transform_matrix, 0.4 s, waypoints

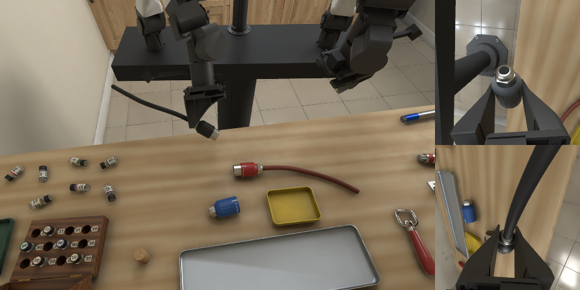R 426 -155 872, 60 10 -79, -79 -5 -60, 23. L 340 254 933, -18 3 -98, 94 31 -16, 39. Camera 833 -88 1344, -58 0 -82, 1 100 -1
right matrix: 0.100 -0.795 0.598 0.426 -0.994 -0.047 0.103 -0.155 -0.054 -0.605 -0.795 0.872; gripper: 0.023
left matrix: -0.302 0.935 -0.183 0.340 0.949 0.313 0.031 0.254 0.086 -0.165 -0.983 0.933; gripper: 0.039

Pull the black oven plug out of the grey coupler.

right matrix: 0.157 -0.864 0.478 0.425 -0.967 -0.035 0.254 -0.157 -0.203 -0.502 -0.841 0.880; gripper: 0.013
left matrix: -0.026 0.978 -0.205 0.369 0.990 -0.003 -0.141 0.243 -0.138 -0.207 -0.969 0.896; gripper: 0.029
